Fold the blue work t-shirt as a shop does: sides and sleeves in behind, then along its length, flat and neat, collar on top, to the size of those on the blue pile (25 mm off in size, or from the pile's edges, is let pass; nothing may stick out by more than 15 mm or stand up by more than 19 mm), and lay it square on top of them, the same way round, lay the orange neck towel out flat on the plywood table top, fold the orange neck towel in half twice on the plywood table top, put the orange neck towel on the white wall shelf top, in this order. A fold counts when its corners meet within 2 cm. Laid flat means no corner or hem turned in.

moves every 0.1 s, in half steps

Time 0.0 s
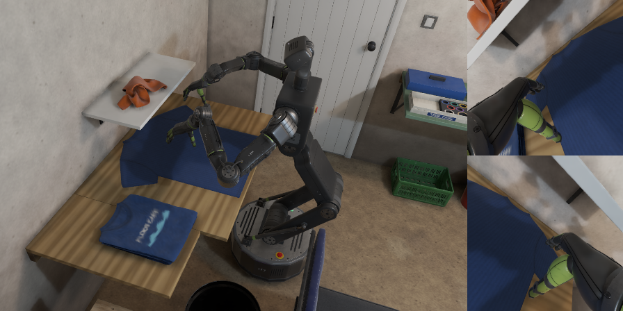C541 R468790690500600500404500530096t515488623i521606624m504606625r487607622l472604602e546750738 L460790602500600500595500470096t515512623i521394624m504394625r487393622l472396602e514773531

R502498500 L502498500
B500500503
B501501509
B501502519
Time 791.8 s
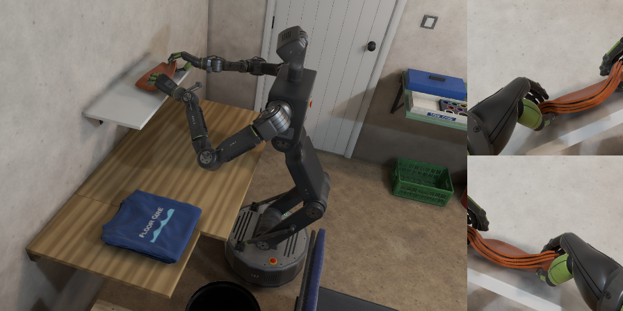C541 R439740689416553487445418517038t515520625i522574626m504573625r487575622l471577610e552758736 L426741647438553558555582483040t515480625i521424625m504426625r488425622l471424611e495772552

R502492500t500487499i499510499m500510499r501508499l502508498e498488504 L502492498t500513500i500492500m500492500l501492498e496492498
R504494498t500497500i499503500m500505500e500488504 L504492496t500502500i500499500r500498500e497492494
R510492499t500502500i500498500r500502500e504494504 L507494493m500501500
R514492502e506498505 L511494491m500501500
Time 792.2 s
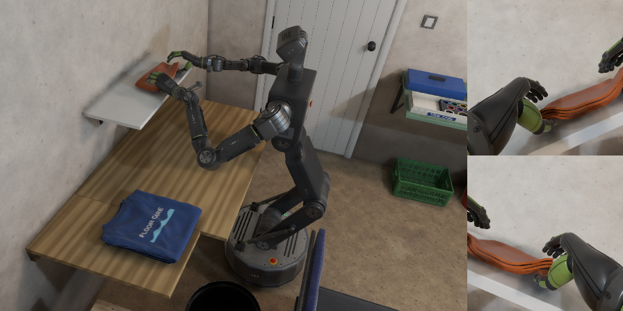C541 R440739689416553487445418517052t515513624i521580625m504580625r488580621l473582609e552756737 L427740647438553558555582483051t515487624i521420625m504420625r488420622l472418609e494771551

R518492502i500499500 L515492488
R522492500 L518492486
R524490499 L518492486
R526492501 L520492486
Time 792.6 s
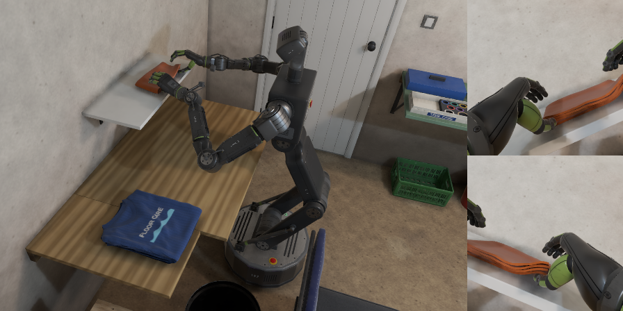C541 R444738689416553487445418517051t515514624i521579625m504580625r488580622l473582609e555756739 L430738644438553558555582483051t515486624i521420625m504420625r488420622l472418609e495771548

R526494501 L522492484
R528494501 L524492483
R530492501 L524492483
R530490499 L524490481
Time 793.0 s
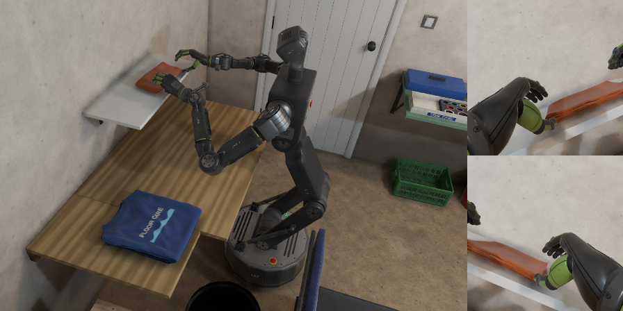C541 R450737690416553487445418517051t515514624i521579625m504580625r488580622l473582609e559755741 L435737640438553558555582483051t515486624i521420625m504420625r488420622l472418609e496771545

R530486499 L524486483
R528480499 L524482483
R526474501 L524476485
R524474499 L522474486
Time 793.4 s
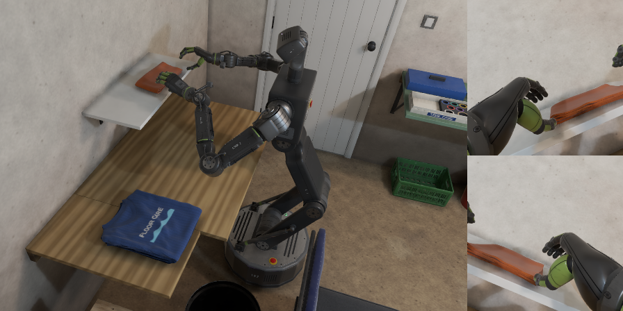C541 R456733690416553487445418517051t515514624i521579625m504580625r488580622l473582609e562753743 L440733637438553558555582483051t515486624i521420625m504420625r488420622l472418609e497770541

R516482498 L513480491
L504492496
hold
hold
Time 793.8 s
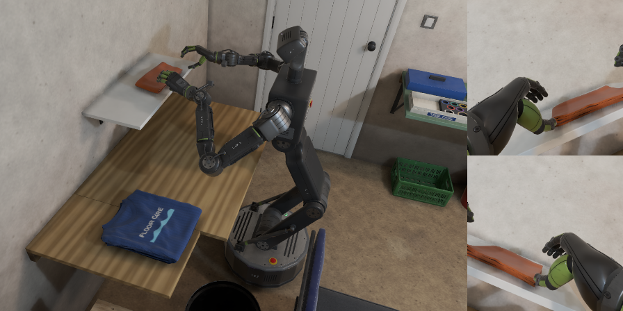C541 R457732690416553487445418517051t515514624i521579625m504580625r488580622l473582609e563752744 L440732636438553558555582483051t515486624i521420625m504420625r488420622l472418609e497769541

hold
hold
R506496499t500488500i500512500m500512500r500513500l500512499 L506496497t500512500i500488500m500488500r500488500l500489499
R508494499t500476500i500524500m500524500r500521500l499521494 L509494495t500524499i500477500m500476500r500480500l500480495
R512492499t500476499m500524500r500522500l500519493 L511492493t500524499i500479500m500475500r500478500l500481493e499492492
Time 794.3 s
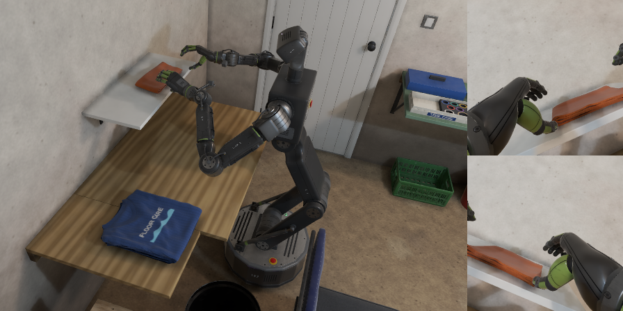C541 R458731690416553487445418517074t515503625i521592626m504591626r488591622l472594607e563752744 L441732636438553558555582483073t515497625i521409626m504409626r488409622l472407608e497769540

R516490500t500485498l500509496 L513490493i500488499
R518490500i500504499r500508500l500505497 L513490491i500495499r500492499
R518488500i500503499e511488509 L515488488m500499500
R518488500 L515488488
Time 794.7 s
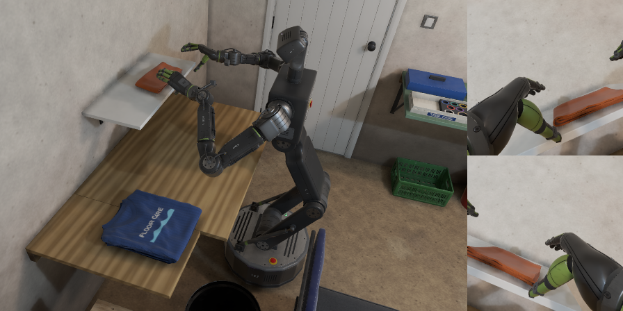C541 R461730690416553487445418517096t515488623i521605625m504606625r488607622l472604603e565750746 L443730634438553558555582483096t515512623i521396625m504393625r488394621l473399604e497767538

R518488500 L515488490r500499500
R518490500 L515488490
R520488498 L517488490
R520488498 L517490490
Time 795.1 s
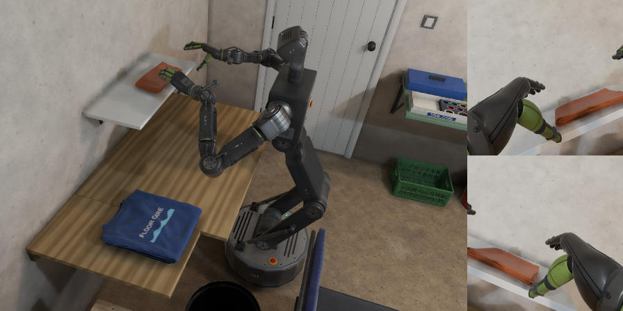C541 R464728690416553487445418517096t515488623i521606624m504606625r488607622l472604602e567748747 L446728632438553558555582483096t515512623i521395625m504394626r488393621l473399604e497766536

R518488500 L515488490
R516490500 L513490489502500500500
R516490500 L513490489
R514492500 L511492491
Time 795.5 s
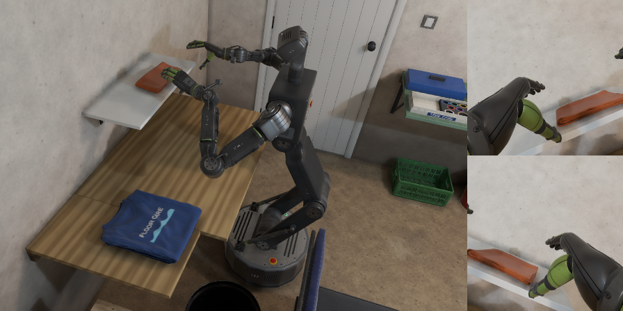C541 R468726690416553487445418517096t515488623i521606624m504606625r488607622l472604602e569747748 L449726630438553559554582484096t515512623i521395625m504394626r488393621l473399604e498765534

R510494499 L509494495
hold
hold
L502498498
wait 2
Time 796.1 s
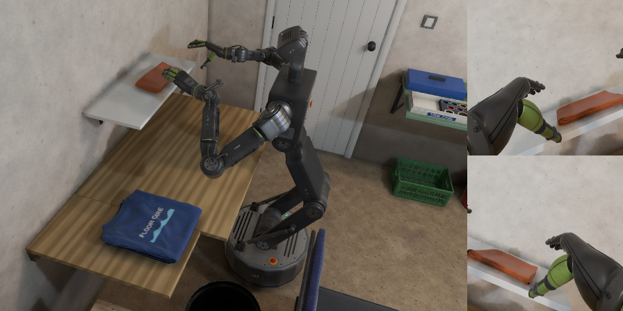C541 R469725690416553487445418517096t515488623i521606624m504606625r488607622l472604602e570747748 L450726629438553558555582484096t515512623i521395625m504394626r488393621l473399604e498765534

B493496500
B481489500
B468481500
B458475500
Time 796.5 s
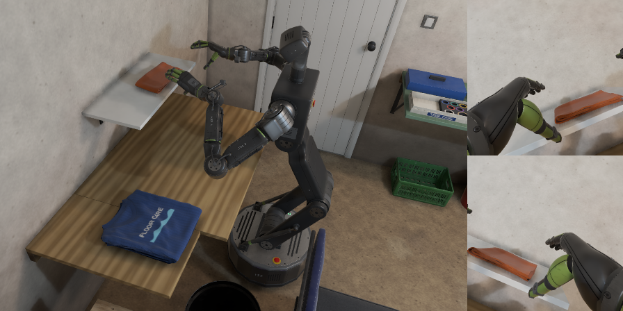C541 R475726691417554487445418517096t515488623i521606624m504606625r488607622l472604602e579746750 L456727630439553559555582484096t515512623i521395625m504394626r488393621l473399604e506765535

B452472501
B450471501
B451472500
B457475500
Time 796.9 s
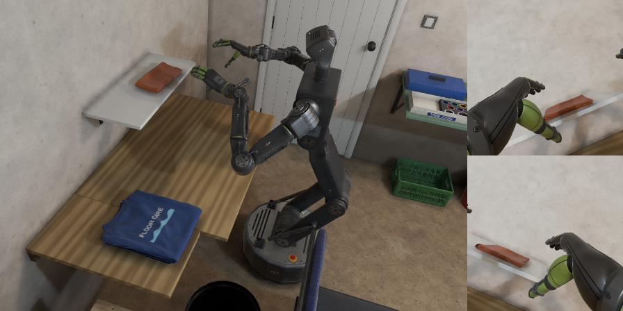C541 R502725698416553487446418517096t515488623i521606624m504606625r488607622l472604602e602747755 L483725637438552558554582484096t515512623i521395625m504394626r488393621l473399604e530765541

B467481500
B479488500
hold
hold
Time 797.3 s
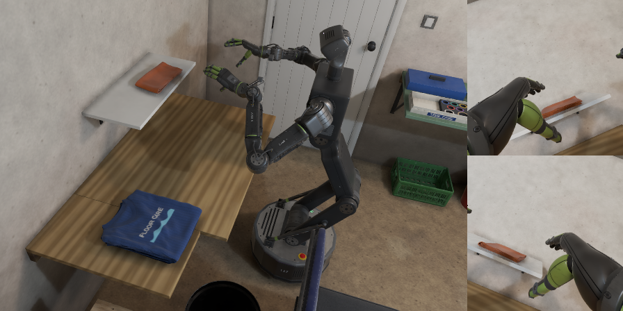C541 R514725700416553487446418517096t515488623i521606624m504606625r488607622l472604602e613747758 L495725639438552558554583484096t515512623i521395625m504394626r488393621l473399604e542765543

hold
hold
hold
hold
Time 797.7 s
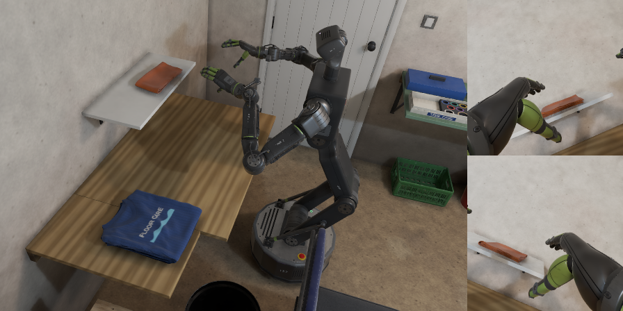C541 R511726700416553487445418517096t515488623i521606624m504606625r488607622l472604602e613747758 L492726639438553558555582484096t515512623i521395625m504394626r488393621l473399604e541765543

hold
hold
hold
hold
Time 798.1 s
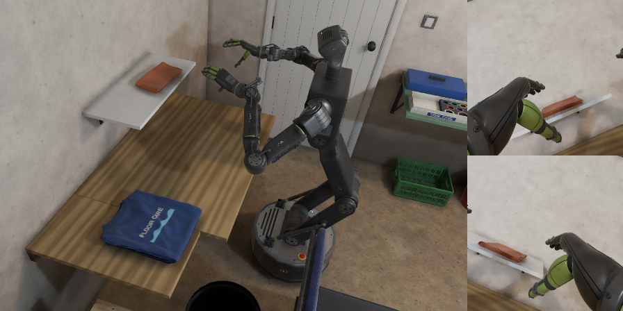C541 R512725700416553487445418517096t515488623i521606624m504606625r488607622l472604602e613747758 L493726639438553558555582484096t515512623i521395625m504394626r488393621l473399604e541765543

hold
hold
hold
hold
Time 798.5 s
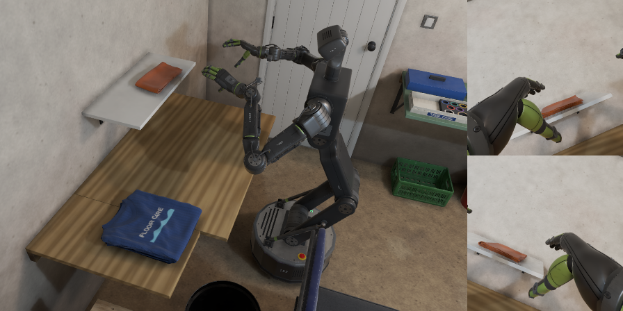C541 R512725700416553487445418517096t515488623i521606624m504606625r488607622l472604602e613747758 L493726639438553558555582484096t515512623i521395625m504394626r488393621l473399604e541765543

hold
hold
hold
hold
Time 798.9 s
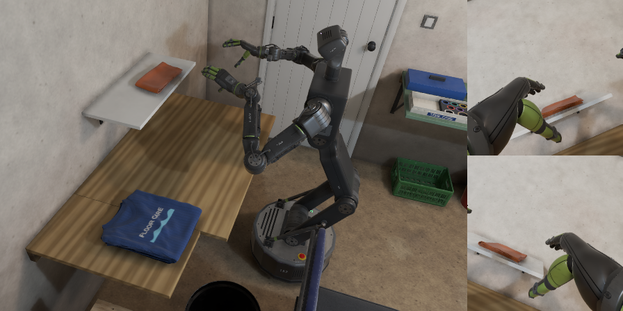C541 R512725700416553487445418517096t515488623i521606624m504606625r488607622l472604602e613747758 L493726639438553558555582484096t515512623i521395625m504394626r488393621l473399604e541765543

hold
hold
hold
hold
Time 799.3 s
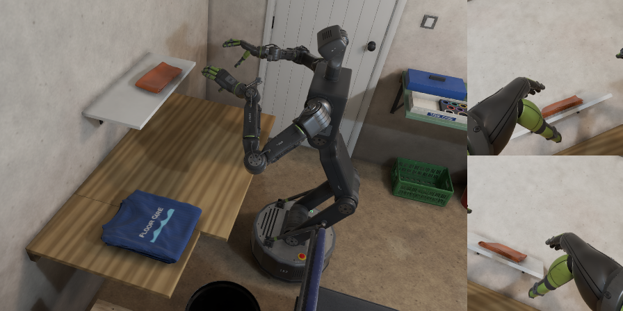C541 R512725700416553487445418517096t515488623i521606624m504606625r488607622l472604602e613747758 L493726639438553558555582484096t515512623i521395625m504394626r488393621l473399604e541765543

done
